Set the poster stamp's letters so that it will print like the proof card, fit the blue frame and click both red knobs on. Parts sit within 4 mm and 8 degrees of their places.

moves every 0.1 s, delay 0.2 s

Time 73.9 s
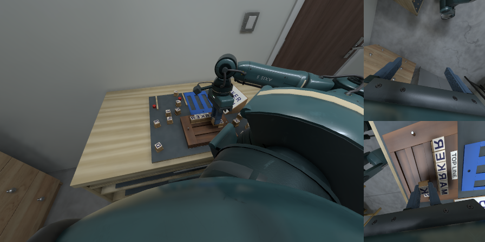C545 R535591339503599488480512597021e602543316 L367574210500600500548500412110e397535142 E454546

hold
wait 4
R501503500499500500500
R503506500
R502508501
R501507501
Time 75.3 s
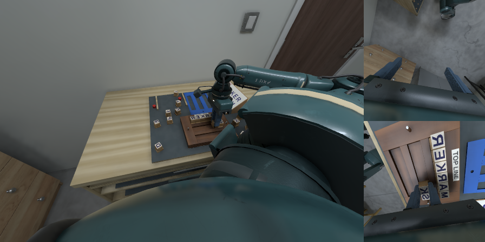C545 R536595340503599488480513597021e602543315 L367574210500600500548500412110e397535142 E454546

R503503500504500501500
R502502500
R502501500501500500500
hold
hold
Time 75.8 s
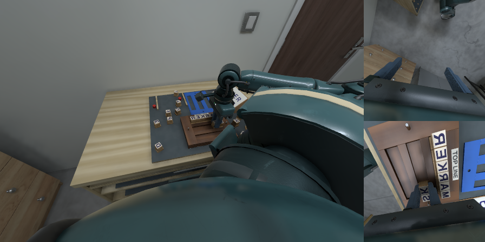C545 R536597340500600498479501598021e604544310 L367574210500600500548500412110e398535142 E454546

R501500500499500499510
hold
R501500500
hold
hold
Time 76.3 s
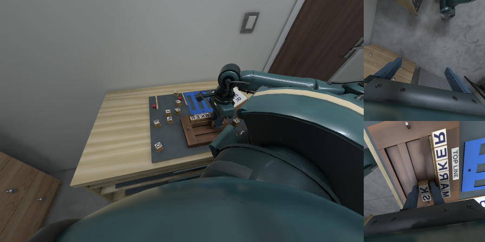C545 R536597340500600498479501598031e604544310 L367574210500600500548500412110e397535142 E454546

hold
R500497500500500500505
R500492500
R499486500
R497482500500502500500
R488486501500507500500
R476492502500514500500
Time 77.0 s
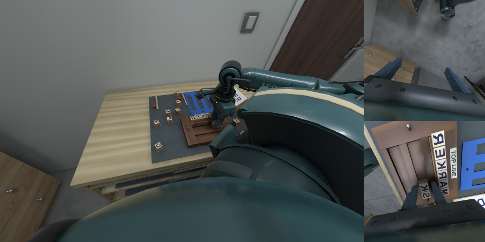C545 R536594340500600499479501598036e604544310 L367574210500600500548500412110e397535142 E454546

R459497504500523501500
R446499505500530501500
R439500505500534500500
R436500505500536500500
R435499505501537501500e440481542
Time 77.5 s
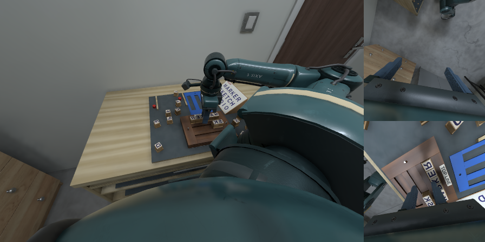C545 R520590342500600499511501599036e594539327 L367574210500600500548500412110e397535142 E454546

R435500504501538501500e437483536
R437501505501537501500e436486528
R440505504500535501500e439492521
R452508505500528501500e450494512
R466510503500520501500e466500507
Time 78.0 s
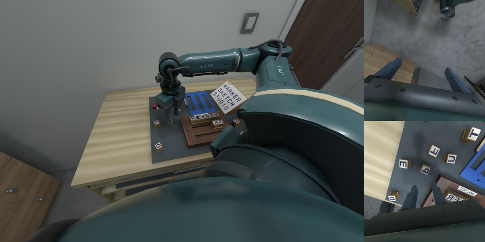C545 R487591344500600500569500572036e562531349 L367574210500600500548500412110e398535142 E454546

R482508502500511501500e483502503
R493505501
R499504501500501500500
hold
hold
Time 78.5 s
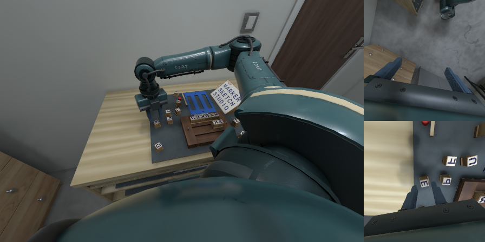C545 R472594346500600500588500547036e546530352 L367574210500600500548500412110e397535142 E454546

hold
hold
R500506501
R500512501
R501516501
R500516500
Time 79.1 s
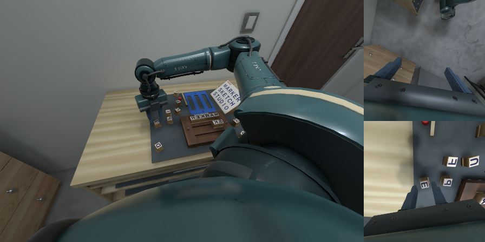C545 R472596346500600500588500547036e545530353 L367574210500600500548500412110e397535142 E454546

R500512500
R500508500
hold
hold
R500500500
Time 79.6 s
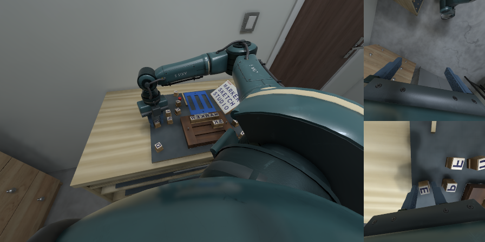C545 R472602346500600500588500547036e545533353 L367574210500600500548500412110e397535142 E454546

R500500500500500500464
hold
hold
hold
hold
hold
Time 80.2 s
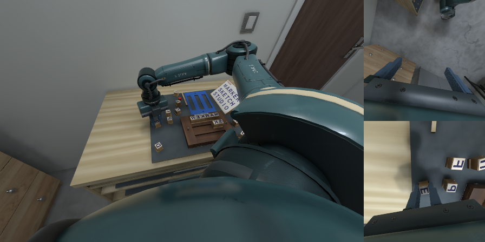C545 R472602346500600500588500547021e545533353 L367574210500600500548500412110e397535142 E454546

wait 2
R500497500
R502492500500502500500
R509480499501508500500
R518471498501516499500
R530467497500527498500
R540471496499536498500
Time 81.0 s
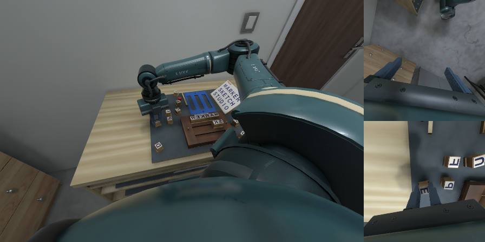C545 R473598346500600500590500543021e547532352 L367574210500600500548500412110e398535142 E454546

R546481495500542498500
R548491494499544497500
R548498494498544497500
R548500494498544497500
R548501493498544497500
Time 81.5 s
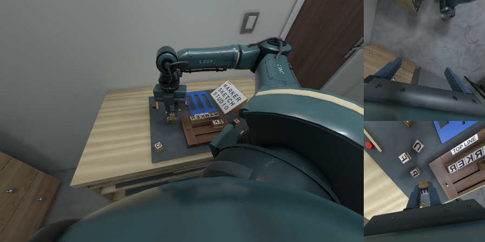C545 R493586344503600499598497480021e566531347 L367574210500600500548500412110e397535142 E454546

R548501493498544497500
R546503494497543498500
R543506495497541498500e536517463
R534510496497532499500e528516468
R523511496498522499500e517513477
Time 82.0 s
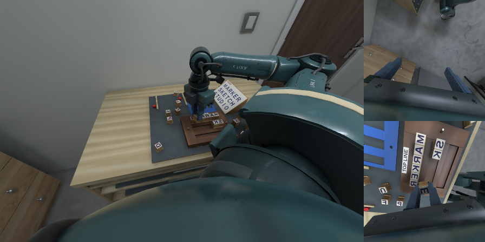C545 R518586340505600492554491416021e589537332 L367574210500600500548500412110e397535142 E454546

R512509498499511499500e510506487
R504506500500504500500e503502495
Re501499499
hold
hold
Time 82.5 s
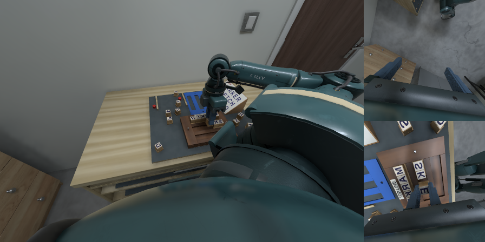C545 R529591338502599488521488403021e598543321 L367574210500600500548500412110e397535142 E454546

hold
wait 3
R503502501500500498500
R505505501499500497500
R504506501
R502506501
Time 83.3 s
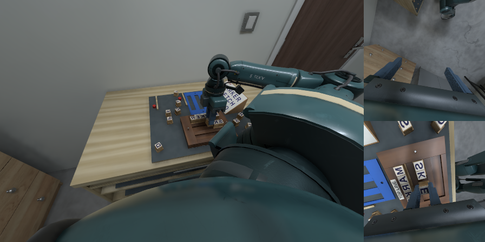C545 R529591339503599488521488403021e598542321 L367574210500600500548500412110e397535142 E454546

R501506500
R500507500
R500505501
R500503502501500500500
R500503501506500501500
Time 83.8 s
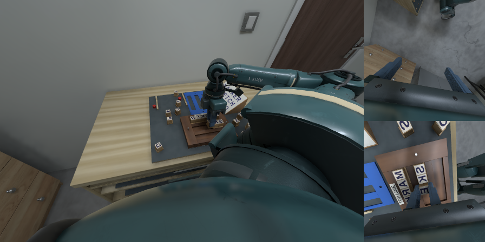C545 R530594339505599487520486403021e598542321 L367574210500600500548500412110e397535142 E454546

R500505500511500502500
R501504500510500502500
R503503501
hold
R501501501501500500500
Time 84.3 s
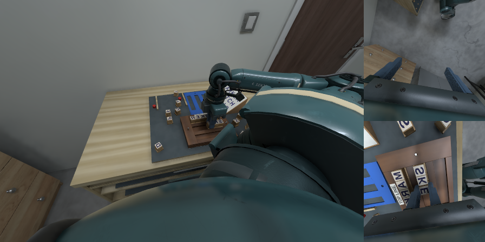C545 R530596339503600498521498402021e600543318 L367574210500600500548500412110e397535142 E454546

R501501501501500500500
hold
R501500501500500500510
hold
hold
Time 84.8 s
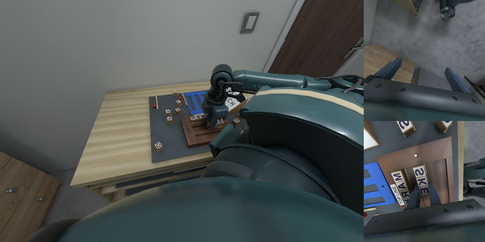C545 R531597339502600499521499402021e601543316 L367574210500600500548500412110e398535142 E454546

hold
hold
hold
R500497500500500500505
R500493500
R500486500
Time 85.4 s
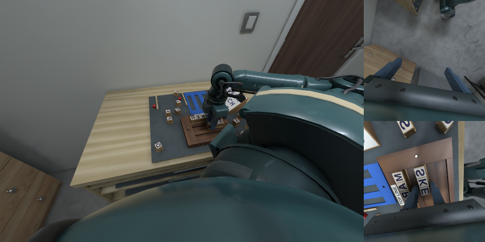C545 R531597339502600499521499402031e601543316 L367574210500600500548500412110e397535142 E454546

R499482502500499500500
R493486511500494500500
R487492522500489500500
R479497537500483500500
R472499548500478500500
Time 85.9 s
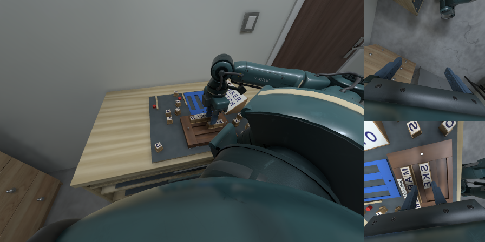C545 R529590342502600500526499404036e600543318 L367574210500600500548500412110e397535142 E454546

R468500554500474500500
R468500556500473501500
R468499556501473501500
R468499556501473501500e456486528
R467499557501473500500e452485527
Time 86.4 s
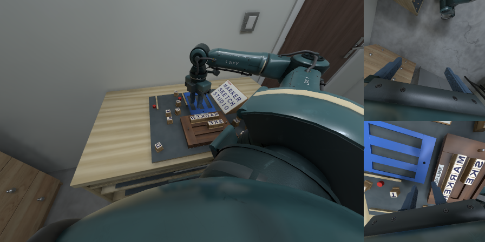C545 R515590368501600499564499423036e584536336 L367574210500600500548500412110e397535142 E454546

R467499557501473501500e449488524
R468503556501473501500e447494520
R470505553501475501500e445497516
R475508543501479500500
R482511531501485500500
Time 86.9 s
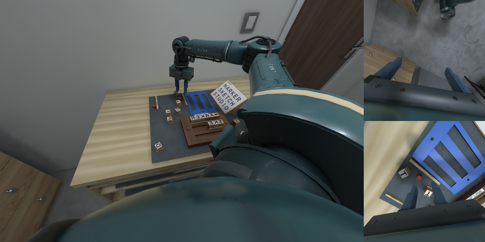C545 R498590398500600499592500462036e559530350 L367574210500600500548500412110e397535142 E454546

R491510518501492500500
R497507508
hold
hold
hold
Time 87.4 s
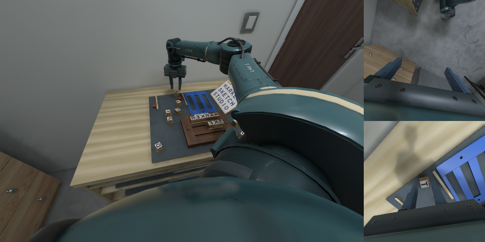C545 R492594409500600500598500479036e541532353 L367574210500600500548500412110e397535142 E454546

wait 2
R500506500500499501500
R500512500
R500516500
R500516500
R500513500
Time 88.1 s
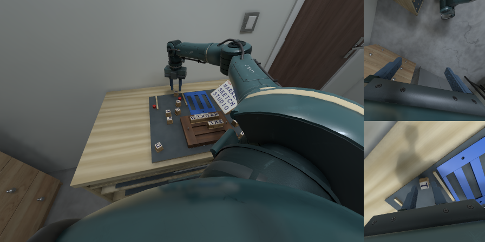C545 R492596409500600500598500480036e541533353 L367574210500600500548500412110e397535142 E454546

R500508500
hold
R500501500
R500500500500500500464
hold
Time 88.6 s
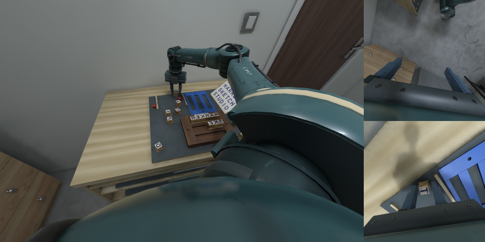C545 R492602409499600500598501480036e541535353 L367574210500600500548500412110e397535142 E454546

hold
hold
hold
hold
hold
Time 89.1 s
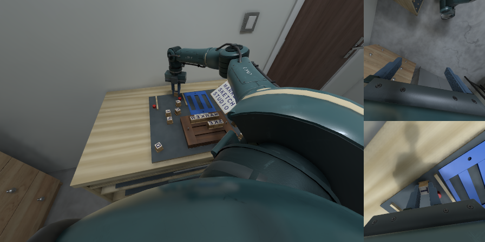C545 R492602409499600500598501480021e541535353 L367574210500600500548500412110e397535142 E454546

hold
R500496500
R501491498500498500500
R506479488500490500500
R511469477500481501500
R518466463500470502500
R522471451500461502500
R525482444499455502500
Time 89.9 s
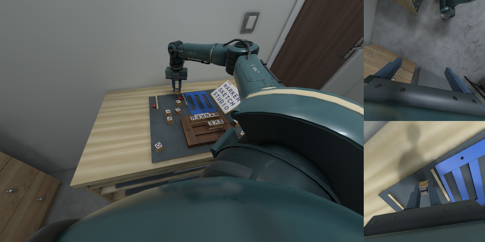C545 R494594404499600500600501494021e548532352 L367574210500600500548500412110e398535142 E454546

R526492442498454502500
R527499441498453501500
R527501441498453501500
R527501441497453501500
R527501442496454500500
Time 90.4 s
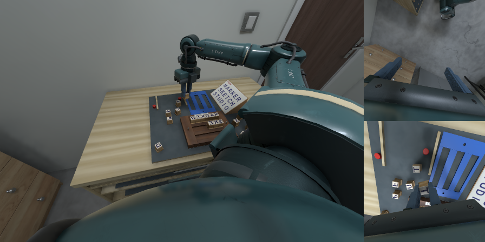C545 R506586376496600497575505565021e575533342 L367574210500600500548500412110e397535142 E454546

R527501442496454500500
R526502446497456500500e525510475
R521504456497465499500e519511479
R515507469497475499500
R508511484498486499500
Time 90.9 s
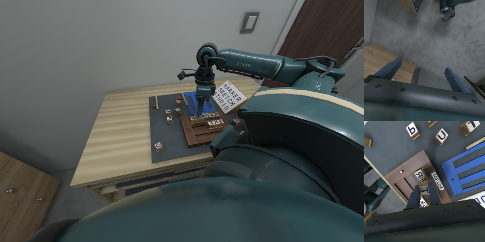C545 R520586346499600491503510600021e592538329 L367574210500600500548500412110e397535142 E454546

R504514494
R501511499
R500507500
hold
hold
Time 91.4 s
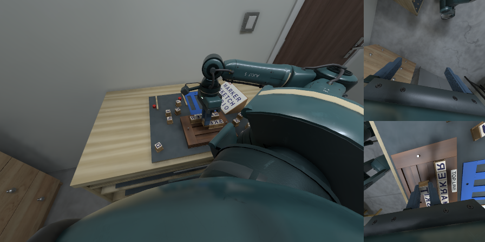C545 R524591337503599488479512597021e595540325 L367574210500600500548500412110e397535142 E454546

hold
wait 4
R501503500499500500500
R501506501498500501500
R501508501
R501508501
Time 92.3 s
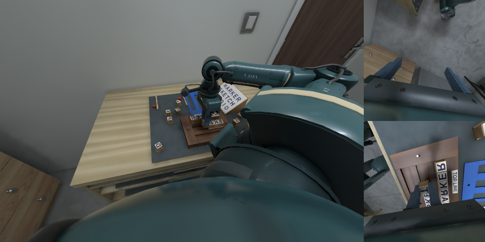C545 R525592337503599487479513597021e595540325 L367574210500600500548500412110e397535142 E454546

R500506501
R500503502501500500500
R500503501506500501500
R501504500511500502500
R502504500509500502500
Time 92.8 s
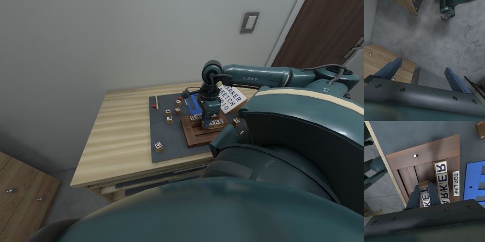C545 R525595338502599487479513597021e596540325 L367574210500600500548500412110e397535142 E454546

R502503501504500501500
R502502501
R501501501501500500500
hold
hold
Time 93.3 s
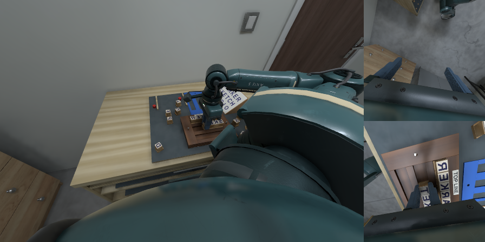C545 R525597338499600498479502598021e598541321 L367574210500600500548500412110e398535142 E454546

R501501501500500500510
hold
hold
hold
hold
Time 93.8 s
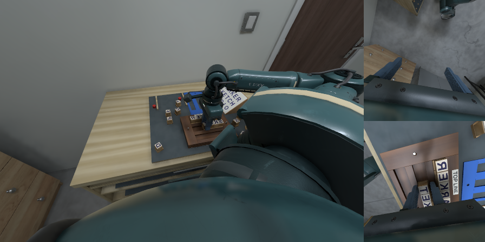C545 R525597338499600498479502598031e598541321 L367574210500600500548500412110e397535142 E454546

hold
R500492500
R500482500
R500466500501500500500
R500455499
R500461499501500500500
R500475500
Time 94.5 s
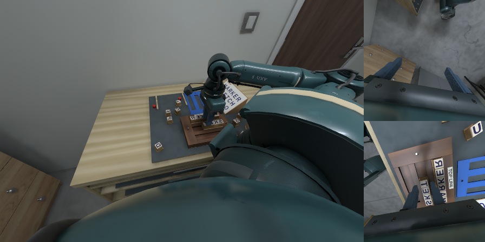C545 R526587338499600499479501598031e598541321 L367574210500600500548500412110e397535142 E454546

R500488500
R500496500500500499500
hold
hold
B499499496
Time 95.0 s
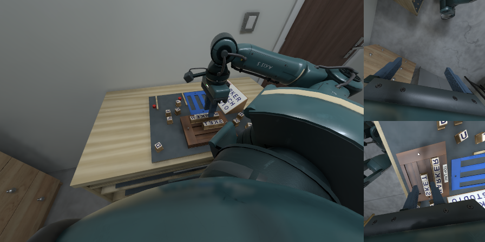C545 R526577338500600500479500598031e597541323 L367574210500600500548500412110e397535142 E454546

B497494483
B494489464
B490484448
B488481438
B487479435
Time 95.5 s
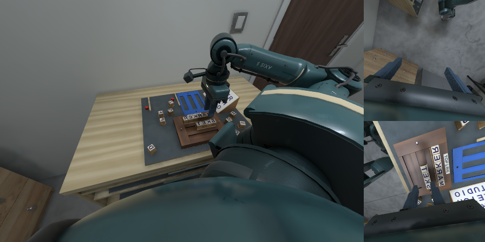C545 R526577338500600500479500598031e597540323 L367574210500600500548500412110e398535142 E454546

B488481438
B490484448
B494489463
B497495482
hold
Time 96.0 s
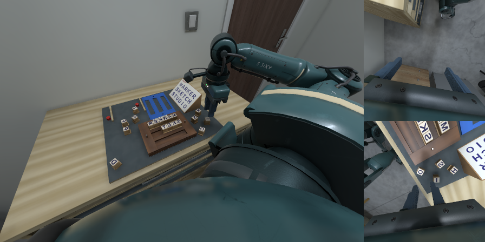C545 R525577338500600500479500598031e594541324 L367573210500600500548500412110e398535140 E454546

hold
hold
hold
hold
hold
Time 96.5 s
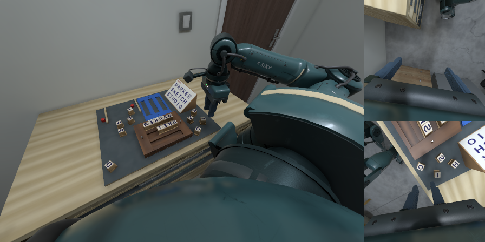C545 R526577338500600500479500598031e597541323 L367574210500600500548500412110e397535142 E454546

R496503503500496500505
R490508509500490500500
R478517520500479500500
R469526529500469500500
R467532530501467500500
R472531525501472500500
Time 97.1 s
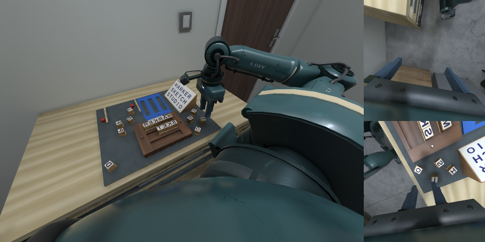C545 R521581342500600500464500593036e593539327 L367574210500600500548500412110e397535142 E454546

R483522514501484500500
R493512506500493500500
hold
R500501501
hold
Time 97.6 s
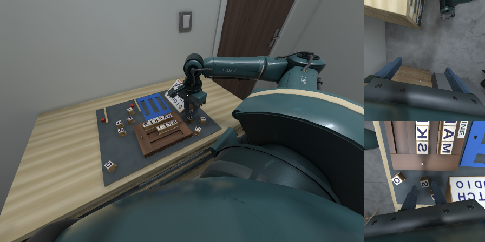C545 R510594352501600500431501572036e583536337 L367574210500600500548500412110e398535142 E454546

hold
hold
R500506500
R500513500501501501500
R501517500
R501516499
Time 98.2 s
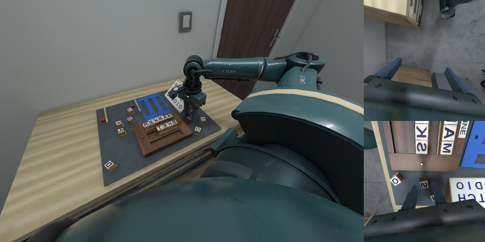C545 R510596352500600500431500572036e583536337 L367574210500600500548500412110e397535142 E454546

R500512500
R499507500
R500503500
R500501500
hold
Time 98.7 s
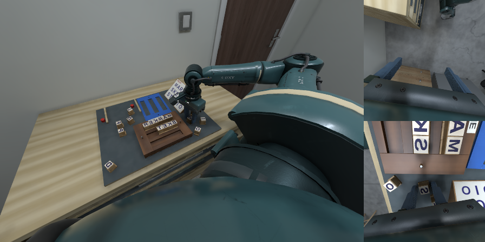C545 R510602352499600500431499573036e583537337 L367574210500600500548500412110e397535142 E454546

R500500500500500500464
hold
hold
hold
hold
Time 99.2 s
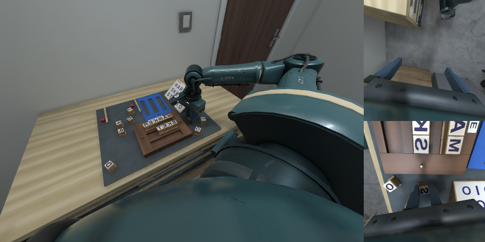C545 R510602352499600500431499573022e583537337 L367574210500600500548500412110e397535142 E454546

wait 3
R499496499500504500500
R499489498500509500500
R497477496500521500500
R495467493501534501500
R494466490501543501500
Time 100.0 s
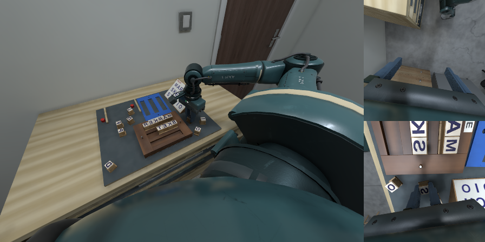C545 R510601352500600500434499575021e583537337 L367574210500600500548500412110e397535142 E454546

R494473489501547501500
R494485490501548500500
R494494490501549500500
R494499490501549500500
R494500490501549500500e491495506 Le500500500
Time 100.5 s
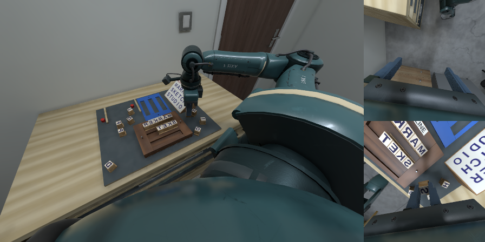C545 R507586347500600503505497600021e581535339 L367574210500600500548500412110e397535142 E454546

R494500490501549499500e489493507
R494500489501549499500
R495501488501549499500
R495500489500549499500
R494500489500549499500
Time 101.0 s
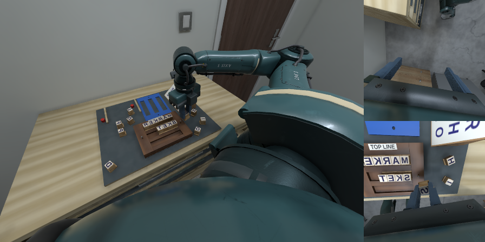C545 R504586342505600503581494559021e576533342 L367574210500600500548500412110e397535142 E454546

R494500488500549499500
R494500488499549498500
R494500488499549499500e493496503
R493502489499549499500e495495502
R493504489499547499500
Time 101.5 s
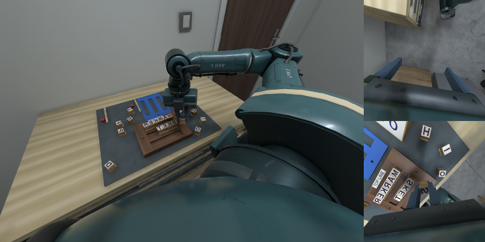C545 R501586336509600498596491475021e570533345 L367574210500600500548500412110e397535142 E454546

R494508491498539499500
R496511493498529500500
R498511496499517500500
R499507499500507500500
R499503500
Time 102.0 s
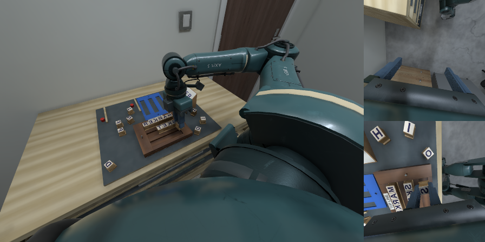C545 R498588330506599489554488417021e568532346 L367573210500600500548500412110e397535142 E454546

hold
R501500500500500500500
hold
hold
hold
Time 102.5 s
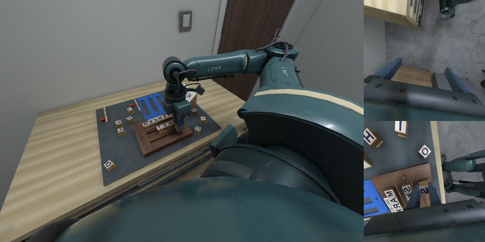C545 R498590330506599489549488413021e569532346 L367573210500600500548500412110e397535142 E454546

hold
R499505499500500499500
R498510499499501498500
R499511500499501498500
R500508501
R499505501
R499503502501500501500
